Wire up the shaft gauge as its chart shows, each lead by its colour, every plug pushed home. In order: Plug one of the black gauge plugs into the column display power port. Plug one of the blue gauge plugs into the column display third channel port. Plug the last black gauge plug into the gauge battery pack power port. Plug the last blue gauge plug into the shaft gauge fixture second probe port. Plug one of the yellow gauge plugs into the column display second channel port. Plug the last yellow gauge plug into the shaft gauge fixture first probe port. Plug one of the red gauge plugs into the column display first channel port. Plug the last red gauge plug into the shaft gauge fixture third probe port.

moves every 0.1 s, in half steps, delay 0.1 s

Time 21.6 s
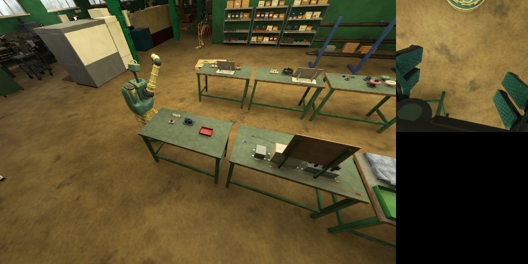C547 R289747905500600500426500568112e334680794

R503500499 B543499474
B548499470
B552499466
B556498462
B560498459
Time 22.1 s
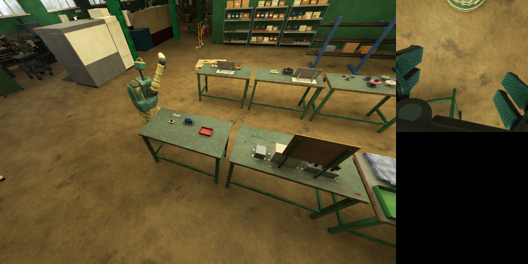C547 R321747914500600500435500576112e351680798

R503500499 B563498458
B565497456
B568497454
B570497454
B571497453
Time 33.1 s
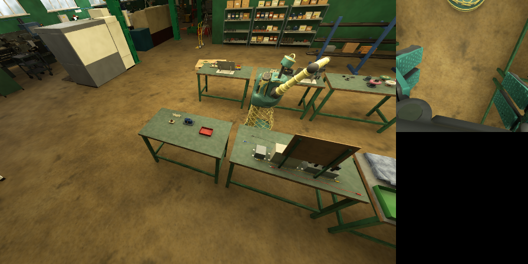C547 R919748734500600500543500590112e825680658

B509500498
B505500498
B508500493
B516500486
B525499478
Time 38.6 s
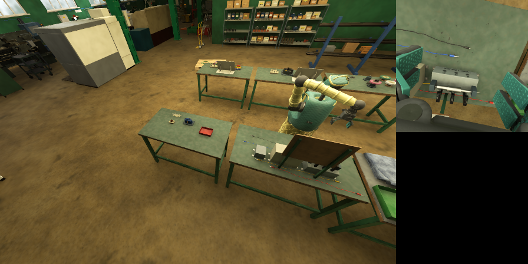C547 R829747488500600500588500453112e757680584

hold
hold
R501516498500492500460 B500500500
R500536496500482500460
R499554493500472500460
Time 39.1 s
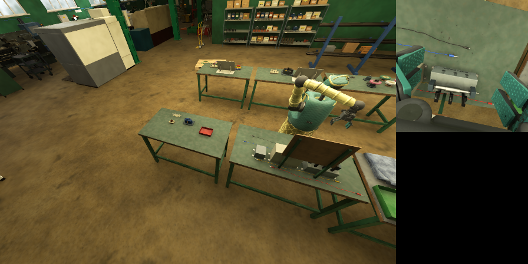C547 R830750488500600500590500457101e757680584

R497564492497466501460e469528471
R498568495497464501480e467532467
R496568494498464499500e471532467
R499570493498464499500e473534468
R500570491498464499500e474536466
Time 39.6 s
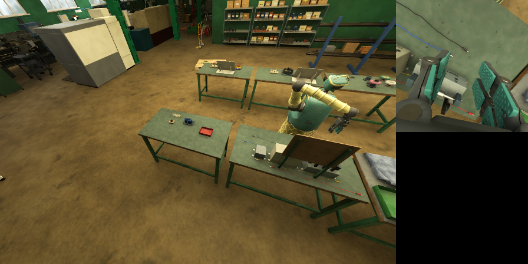C547 R829768486500600498599500488048e750687576

R499568493497464501500e475536464
R499570493497464501500
R499570493498464499500
R499570493498464499500e476542467
R497568492498464499500e476544465
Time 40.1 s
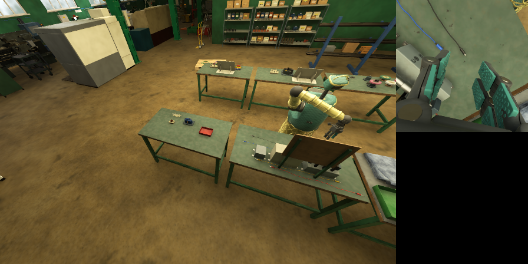C547 R829788484501600497597500524048e743697566

R497568492498464499500e478542466
R499568493498464499500e480542467
R499570493498464499500e480546467
R498570495498464499500e481546469
R499568493498464499500e481546469
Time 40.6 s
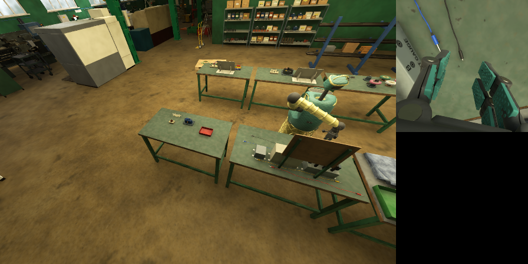C547 R828807482503600496583500556048e737710556

R499568493498464499500e483548470
R499568493498464499500e483548470
R498568495498464499500e485548471
R498564495499466497500e487546474
R500554496499472497500e489540480
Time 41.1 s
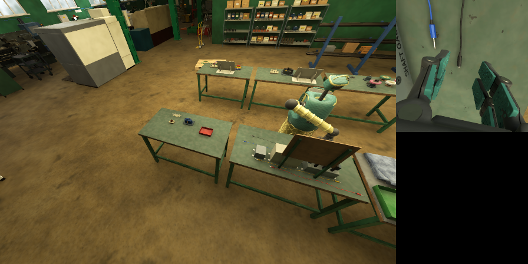C547 R827826480505600497559500581048e733723547

R500542496498478499500e492532483
R499530497500484500500e495522487
R501520498500490500500e497516492
R501508498
hold
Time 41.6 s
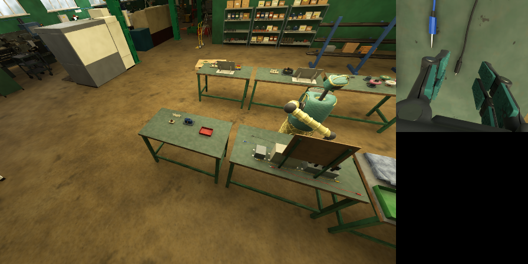C547 R827835479506600497545500590048e731731543

hold
hold
R500522500500500500482
R498546499
R499558497e500528480
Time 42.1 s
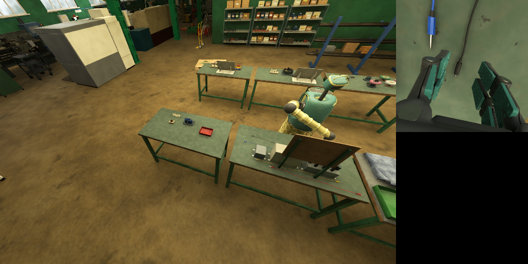C547 R827839479506600497545500589042e731732542

R499556497500498500500e501532478
R500544500e500522485
R499532502e502514490
R500522500e501510494
R500516500e500508496
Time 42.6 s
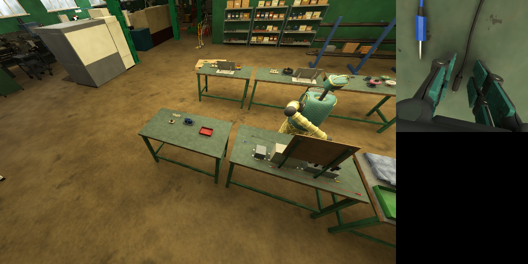C547 R827851478506600497544500590030e732739537

R500512500e500506496
R502510501e500508496
R502506501e501502498
hold
hold
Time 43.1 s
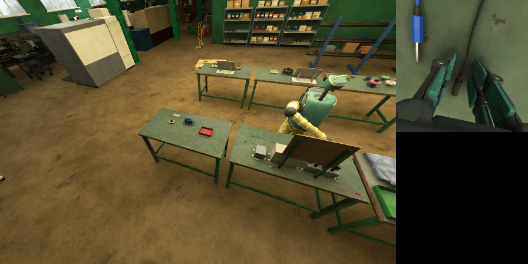C547 R827853478506600497544500590030e732740536

R500504500500500500490
R500504500500500500490
R500504500500500500490
R500504500498500499480
hold
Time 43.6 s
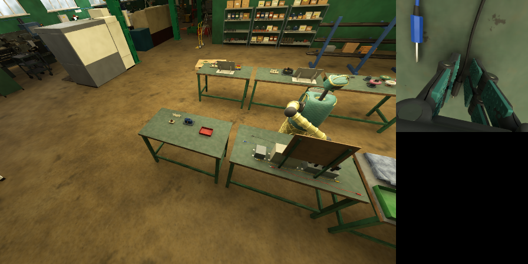C547 R827853478506600497544500590016e733740536

hold
hold
hold
R500490500
R500470500
R486452502500506500500e484480526
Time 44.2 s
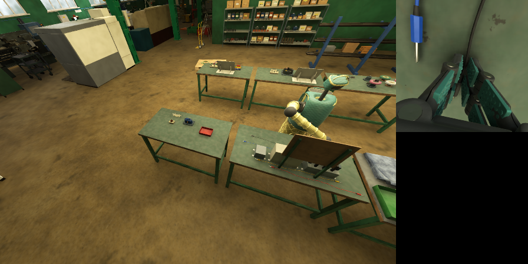C547 R827853478506600496544501590011e732739537

R463448509502516501500
R439456514501526498500
R423466515500532500500e452476566
R415470518502534501500e451482570
R412474519502536501500e454482571
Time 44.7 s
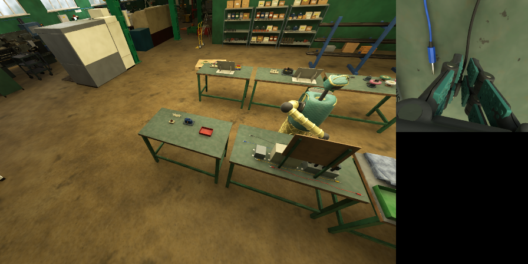C547 R814841481506600495559500581011e724732549

R412478519500536500500e456484572
R413482522500534500500e459488571
R412486524502536501500e463492567
R411492521502536501500e463496567
R410498523501536503500e465500567
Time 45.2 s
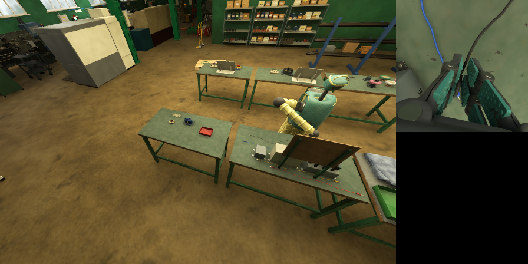C547 R789835486505600494583500556011e711729570

R410502525501536503500e467502567
R411502526499534502500e467504567
R411504526500534500500e470506566
R411504527502536501500e473508565
R411504527502536501500e475510564
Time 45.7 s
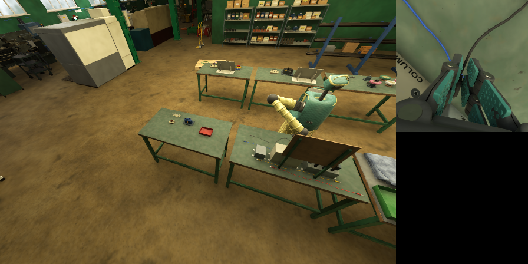C547 R764836493503600493597499525011e701730589

R411504526501536503500e475512564
R410504525501536503500
R410504525501536503500
R411504526500534500500e483514556
R417504524500532500500e483520552
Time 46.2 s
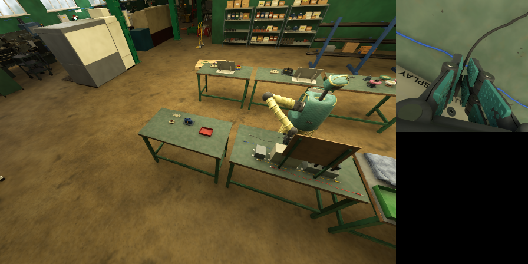C547 R739837500500600493600500490011e694734606

R423504520501530503500e487516543
R436506510501526503500
R450510495501518503500
R465512484499510502500
R482514481500504500500
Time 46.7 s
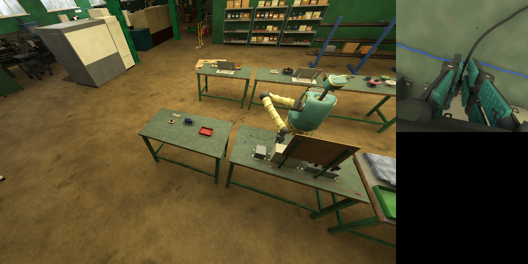C547 R719839503498600494594500465011e691738616

R493508486
R499502493
R501500498499500502500
hold
hold
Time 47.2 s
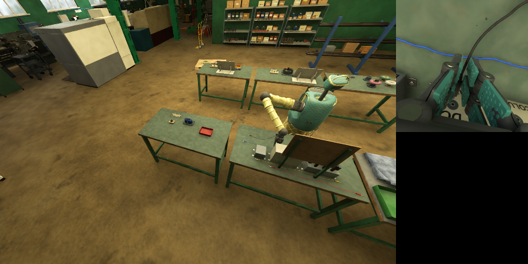C547 R716841500497600494593500463011e691738613

hold
R503498499
hold
R503498499
hold
hold
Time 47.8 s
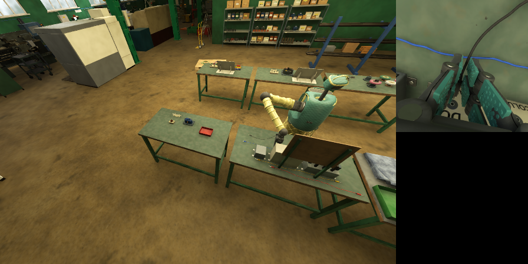C547 R716841500497600493593500463011e691738612

R501498489
R498498481
R498500481
R497500488
R496498489e498508495
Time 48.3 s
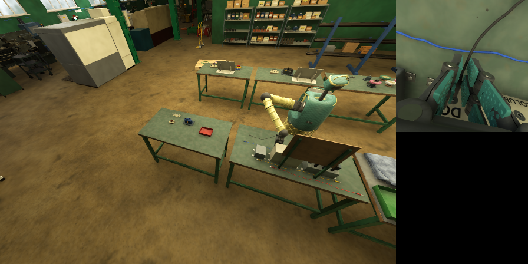C547 R716841497497600494593500463011e692738609

R496498489e498508495
R497500488
R496500485
R495500482
R493500481
